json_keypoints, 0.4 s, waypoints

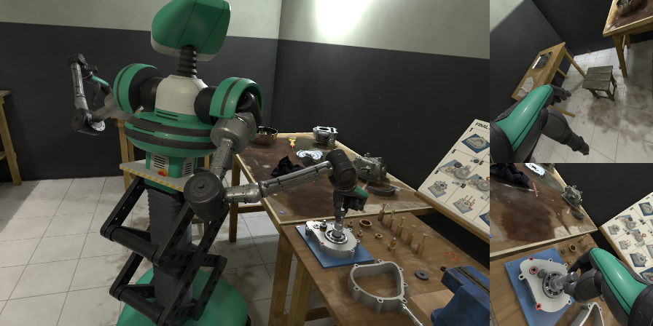R 94 -548 111, 1 -1 -100, 97 -23 1, 7, tips 15 31 124, 16 61 125, 7 45 63, -10 42 56, -22 42 51. L 242 677 227, 0 0 -100, -100 0 0, 96, tips 15 12 123, 21 -106 124, 4 -106 125, -13 -107 122, -28 -104 102. Base. Camera -710 -660 581, 81 44 -39, 50 -86 6
{"right": {"points": [93.6, -546.7, 231.1, 81.4, -544.4, 111.0, 107.4, -550.6, 111.2], "thumb": [15.1, 31.3, 123.9], "index": [16.4, 61.4, 124.8], "middle": [6.5, 44.6, 63.0], "ring": [-9.9, 42.1, 56.0], "little": [-21.9, 42.0, 50.6]}, "left": {"points": [241.7, 676.8, 347.4, 183.9, 676.7, 227.2, 299.9, 676.7, 227.5], "thumb": [15.0, 12.0, 123.1], "index": [21.1, -105.7, 124.2], "middle": [4.0, -106.2, 125.3], "ring": [-12.6, -106.9, 121.5], "little": [-28.1, -104.4, 102.2]}, "base": [0.0, 0.0, 0.000]}

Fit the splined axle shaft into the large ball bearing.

{"right": {"points": [94.6, -546.5, 229.6, 85.7, -545.2, 109.5, 105.2, -549.9, 109.7], "thumb": [16.2, 47.1, 118.9], "index": [18.3, 46.8, 119.4], "middle": [6.5, 44.6, 62.9], "ring": [-10.4, 41.6, 56.7], "little": [-21.5, 42.1, 50.4]}, "left": {"points": [241.5, 677.2, 347.3, 183.7, 677.0, 227.2, 299.7, 677.0, 227.4]}, "base": [-0.1, 0.0, 0.000]}
